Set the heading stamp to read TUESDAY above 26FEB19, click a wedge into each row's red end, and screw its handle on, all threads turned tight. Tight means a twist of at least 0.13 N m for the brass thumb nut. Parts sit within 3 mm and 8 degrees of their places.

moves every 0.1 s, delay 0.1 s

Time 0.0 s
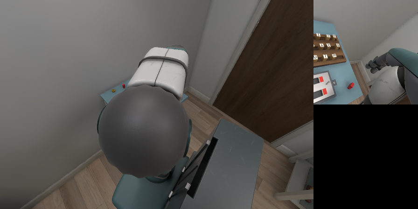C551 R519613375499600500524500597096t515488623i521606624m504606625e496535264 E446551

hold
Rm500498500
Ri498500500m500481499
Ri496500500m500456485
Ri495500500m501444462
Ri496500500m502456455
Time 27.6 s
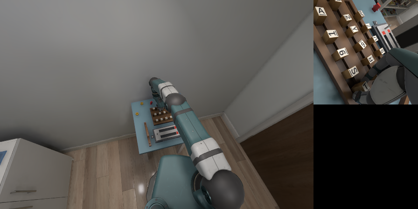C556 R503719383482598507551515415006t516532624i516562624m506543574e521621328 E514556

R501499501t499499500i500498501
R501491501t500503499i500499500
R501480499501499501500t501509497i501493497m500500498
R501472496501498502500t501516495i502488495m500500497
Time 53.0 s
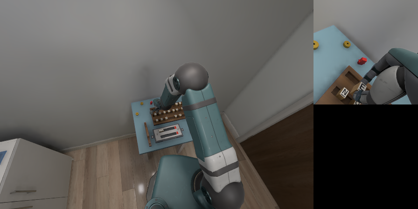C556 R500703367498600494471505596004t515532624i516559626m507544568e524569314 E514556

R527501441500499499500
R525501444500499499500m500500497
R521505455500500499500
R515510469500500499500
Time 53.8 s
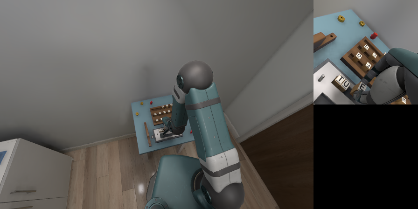C556 R515710337500600495470505595005t515532624i516559626m507545563e527567313 E514556

R500505500
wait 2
R500500500
hold
R500500500500502501500t502516495i503483494
R500501500500503502500i503484494
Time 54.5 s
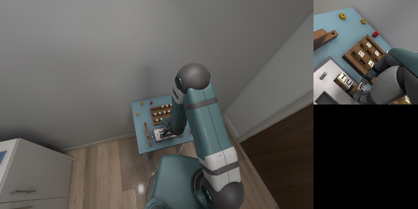C556 R515712337500600495470505595005t515532624i516559626m507545563e526570315 E514556

R500502500501504503500t502515496
R500503500501504503500i502485495
R500507499
R500510499t502515495
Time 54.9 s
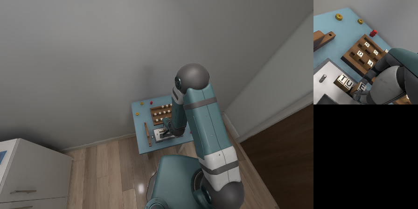C556 R514713337496600496475503597005t515532625i516559626m507545563e526572316 E514556

R498510500
R497508499500499500500t502514496
R497504499
R498501499
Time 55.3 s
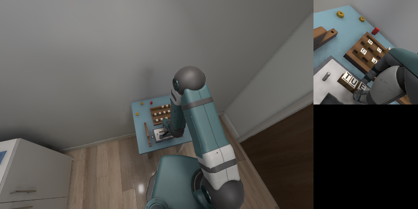C556 R514717336496600496475503597005t516532624i515560626m507545563e525576318 E514556

hold
hold
Rt501510497i502489496
Rt501504499i501496499
Rt500499500i500501500
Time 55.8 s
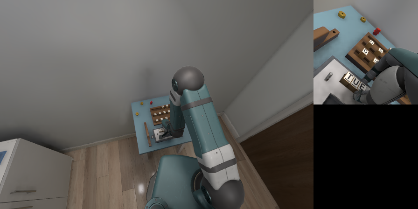C556 R513717336496600496474503597005t516532625i515560626m507545563e524576318 E514556

Rt500497500i499503500
Rt500495500i499505500
Rt500487500i499514499m500499505
Rt500491500i500512499m500499504
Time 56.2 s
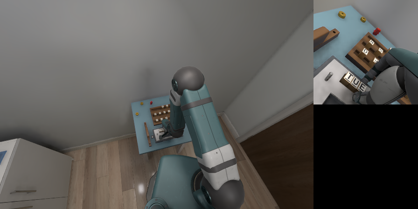C556 R513717336496600496474503597010t515529625i515563626m507545563e524576318 E514556

Ri500507499m500499508
Rt500499500m500500506
Ri500499500m499500506
Rt500501500
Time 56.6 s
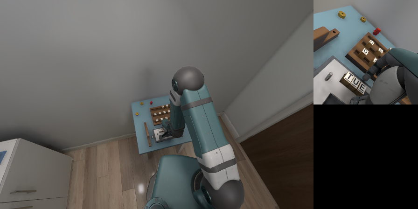C556 R513717336496600496474503597023t515520625i515573625m507543570e524576318 E514556

hold
Rm500500501
R500499500
R500497500m500500501
R500492500
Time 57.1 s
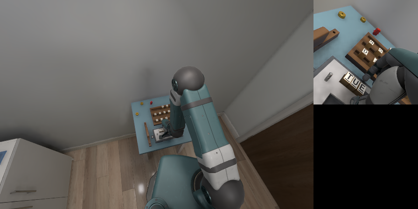C556 R513717336496600496474503597022t515521625i515573625m506543573e524576318 E514556

R500486501
R500479506
R499474514499501500500
R499477529497503500500
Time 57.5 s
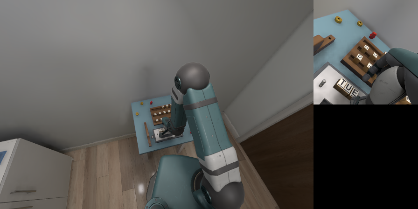C556 R513710338496600496475503597022t515521625i515573625m506543574e526570315 E514556

R499483545496505500500
R499491558495506500500
R499497565495506500500
R499501566495506500500
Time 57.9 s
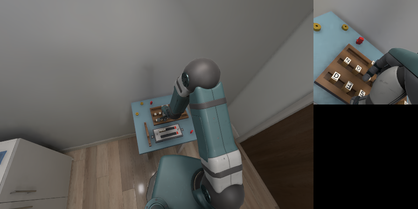C556 R512704358496599490482509598022t515521625i515573625m506543574e530564311 E514556

R500503563496505500500
R501508552497504500500
R500512538498503500500
R500515522
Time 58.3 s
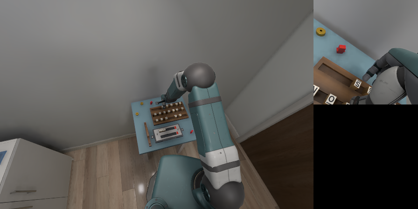C556 R512706382495599484489516598022t515521625i515573625m506543574e531573318 E514556

R501515509500501500500
R501511502
R501506500
hold
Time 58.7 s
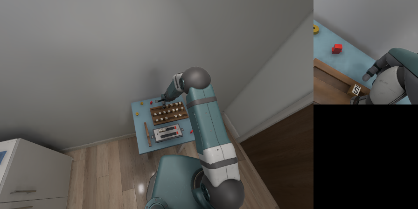C556 R512711386494598483490516598022t515521625i515573625m506543574e531580322 E514556

hold
hold
R500503500t500506500i500496500
R500508500
R500512500i500496500
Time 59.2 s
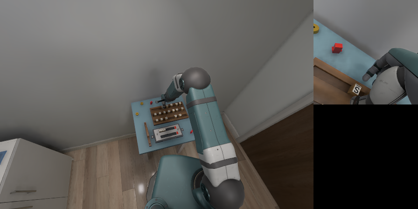C556 R512712386494598483490516598021t515522625i515573625m506543574e531581323 E514556

R500513500t500505500i500495500
R500510500t500505500
R500505500t500505500i500495500
R500502500t500505500i500495500
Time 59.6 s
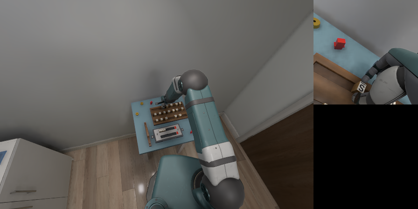C556 R512717386495598483490516598011t515529625i515567625m506543574e531585324 E514556

Rt500505500i500495500
Rt499505500i500495500
R500498500t500503499i500497499
R500492500t500509497i501491497m500500498
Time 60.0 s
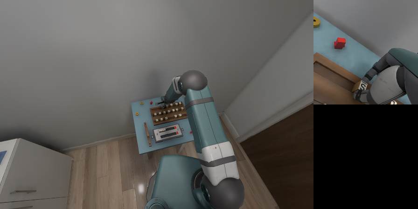C556 R512718386494598483490516598005t515533625i515564626m506543574e531585324 E514556

R500484499t502515495i503485495m500500497
R500476499500499499500t502517494i503484495
R500473498499497498500t502517494i503483494m500500497
R499476495498490495500m500500497
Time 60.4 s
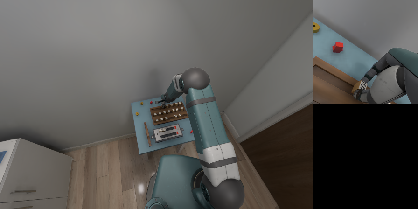C556 R512712386495598483490516598003t515535624i516562625m506543572e531580322 E514556

R499482490496481490500m500500497
R498490484493470485500m500500497
R498497479491461483500
R498501475489455482500m500500497
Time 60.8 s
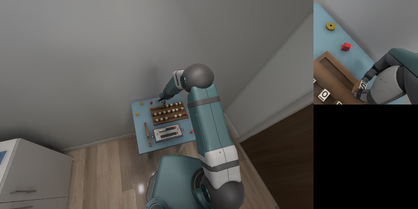C556 R512704382513597479467524591003t516535624i516562625m506544568e531574319 E514556

R498502473488451483500
R499501472488449485500m500500497
R500501471487449488500
R501501470487449490500
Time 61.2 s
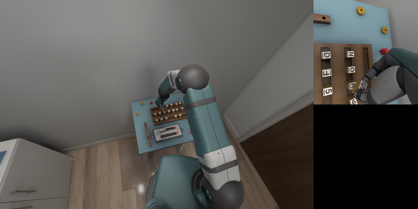C556 R513704371549586487426549545003t516535624i516562625m506544565e526573317 E514556

R502501470486449493500m500501498
R504500471485449495500
R505500471484450497500
R506500471483451499500
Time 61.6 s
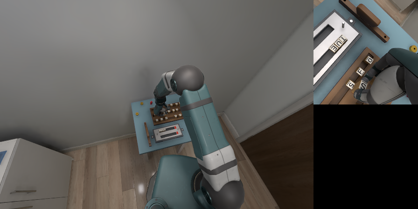C556 R514704359559580514425560474003t516535624i516562625m506544563e522573315 E514556

R506499472482452502500
R507499473481453504500
R507499474480455506500
R507499477480458508500
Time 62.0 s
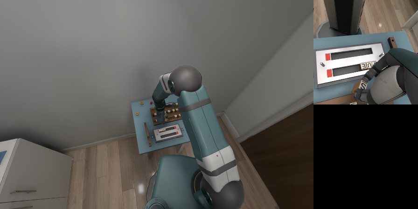C556 R516704348540587529464545418003t516535624i516562625m506545563e521572314 E514556

R506500479481463509500
R505505484485473508500
R503511489490482506500
R501515495494490504500
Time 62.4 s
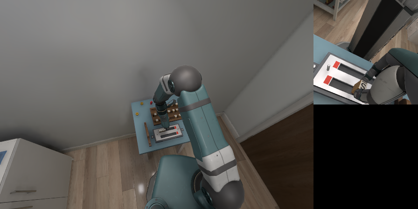C556 R518705339515597520510519402003t516535624i516562625m506545563e521573315 E514556

R501517498
R500514499
R500510500
hold
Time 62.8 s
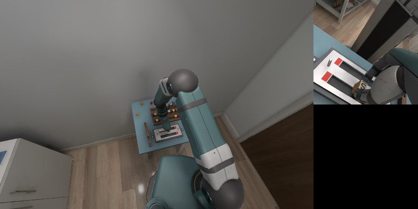C556 R518711337510598516518514403003t516535624i516562625m506545563e520578317 E514556

hold
hold
hold
R499501501498501499500t503515495i502484495
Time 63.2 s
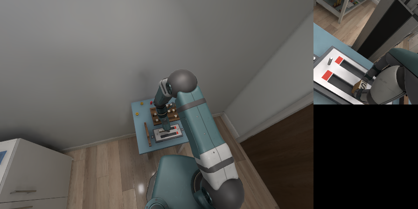C556 R518712337510598516518514403003t516535624i516562625m506545563e519579318 E514556

R499502501496502497500t503514495i502485495
R499503502495503495500i502486495
R499503502494504495500t501513496
R499504502496503496500i502486496
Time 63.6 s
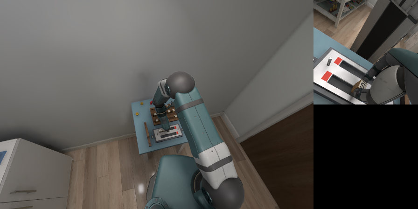C556 R518713337515598510515507401003t517535624i516562625m506545563e519582319 E514556

R499506501
R499506499t500513496
R498505499500499500500t500512496
R497503499
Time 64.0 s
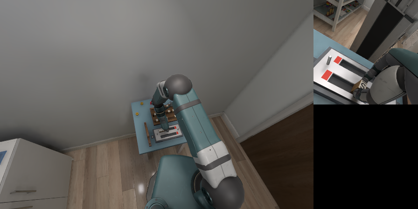C556 R517715338518598507513505401004t517535624i516562626m506545562e518587321 E514556

R496501498500499500500
R497500499500499500500
hold
hold
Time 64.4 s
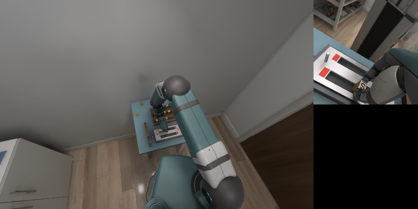C556 R516716337518598507515504401004t517534624i516562626m506545562e516587320 E514556

hold
hold
Rt500506498i501493498
Rt500501500i500499500
Rt500498500i500502500
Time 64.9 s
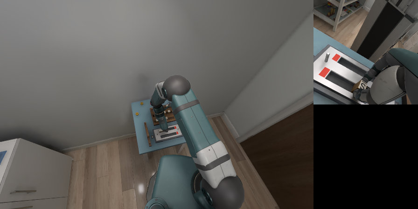C556 R516716337518598507515504401005t517534624i516562626m506545562e516588320 E514556

Rt500496500i500504500
Rt500489500i500510500m500500502
Rt499487500i500511500m500499507
Rt499491500i500506500m500498508
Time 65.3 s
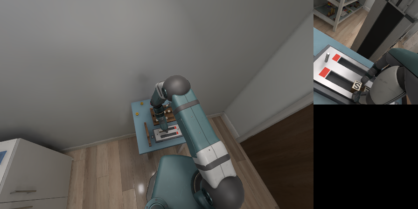C556 R516716337518598507515504401014t517527625i516569626m506544563e516588320 E514556

R500500499m500499507
Rm500500505
Rt499500500m500501504
hold
